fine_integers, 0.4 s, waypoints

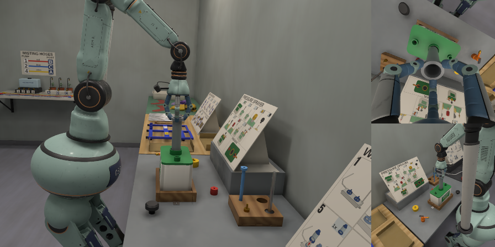R 298 22 1051, 1 -1 -100, -4 100 -1, 42, tips 0 -29 146, 24 14 146, -26 14 146. Base. Camera 364 -1064 1278, -3 97 -22, 100 4 5
29844,2249,105129,-552,31340,-199,4157,0,-2950,14604,2393,1368,14604,-2552,1437,14619,0,0,0

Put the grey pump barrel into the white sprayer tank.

29902,2327,99546,-556,31331,-187,2672,0,-831,13745,-84,-49,13290,-13,-213,13218,2,-1,0
